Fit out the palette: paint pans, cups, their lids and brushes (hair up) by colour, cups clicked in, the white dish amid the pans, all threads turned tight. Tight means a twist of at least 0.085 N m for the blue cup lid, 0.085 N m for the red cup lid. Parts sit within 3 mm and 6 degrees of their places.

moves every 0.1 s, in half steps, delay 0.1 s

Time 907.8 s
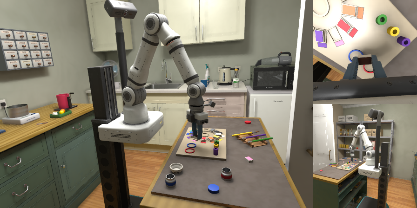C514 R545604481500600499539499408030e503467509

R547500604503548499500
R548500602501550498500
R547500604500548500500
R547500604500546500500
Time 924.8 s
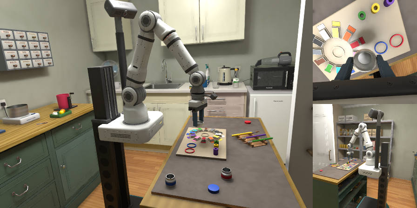C514 R550593495500600500437500423053e496462520

R553538582
R540566560
R522586536
R510578516
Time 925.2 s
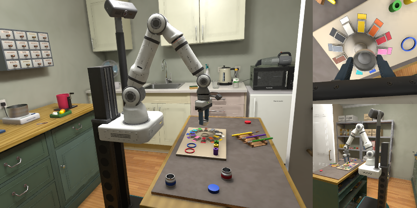C514 R561602513500600500437500423053e512468524

R504554506
R500524500
R500508500
R500500500
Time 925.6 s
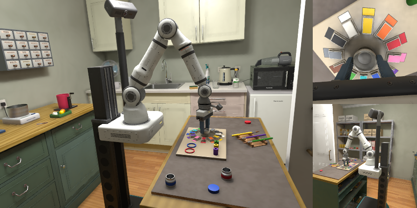C514 R561612514500600500437500423053e518472523

hold
hold
R498502499
R498506499
R500508500
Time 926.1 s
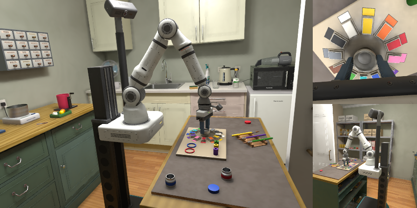C514 R561612514500600500437500423053e518472523

R500508500
R500508500
R500506500
hold
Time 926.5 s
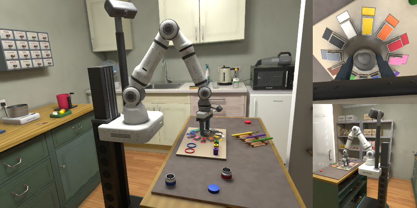C514 R561614514500600500437500423053e519473522

hold
R500500500500500500510
R500500500500500500508
hold
hold
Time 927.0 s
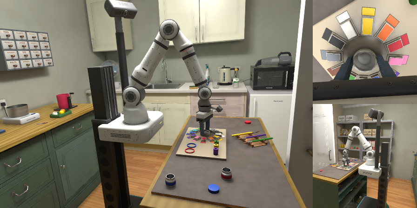C514 R561614514500600500437500423060e520473522

R500498500
R500484500
R500468496
R498448477
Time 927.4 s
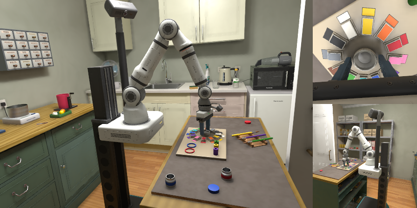C514 R562611513500600500437500423061e517472523

R497438452500500500493
R498452423
R497474403
R498492392
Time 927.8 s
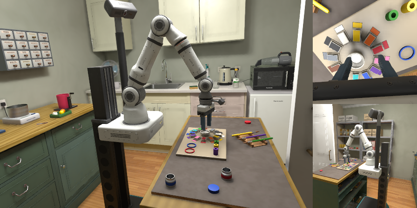C514 R561602502501600500437501423055e510468520

R498498392
R498500392
R498502392
R496502391
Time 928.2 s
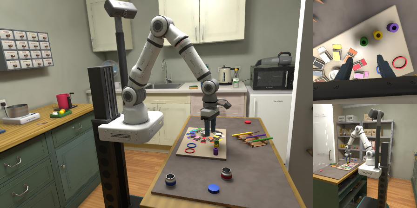C514 R561601476500600501437501423054e510471506

R495500393
R497500394
R498500392
R498500392
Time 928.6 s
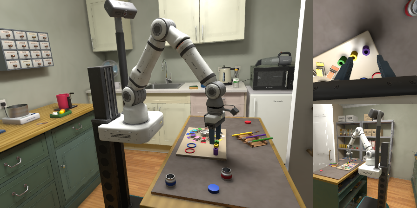C514 R560602456500600500437501423054e510475498

R497500394
R497500394
R497504394
R497516398
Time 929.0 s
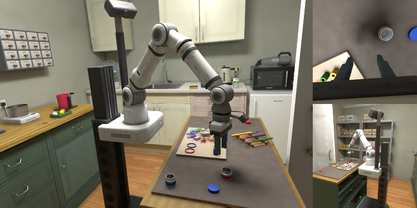C514 R560602433500600500437500423054e511482486

R497528411
R499534444
R501532476
R500520496
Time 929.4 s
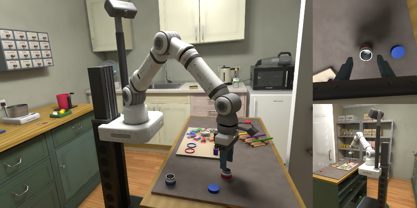C514 R559608418500600500437500423054e512491475

R500506500
hold
hold
hold
R500504500
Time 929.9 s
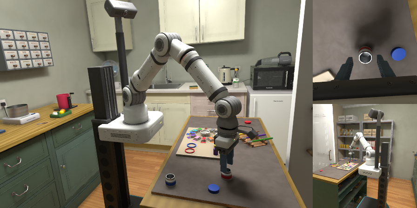C514 R559609418500600500437500423054e513493474

R500510500
R500520500
R498526499
R497530501
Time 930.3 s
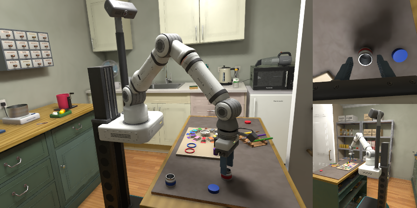C514 R559612418500600500437500423054e514494473

R500528500500498500500
R500522500
R500514500
R500506500
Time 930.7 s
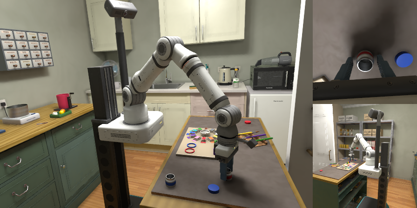C514 R559618417500600500437500422054e515497471

hold
R500500500500500500473
hold
hold
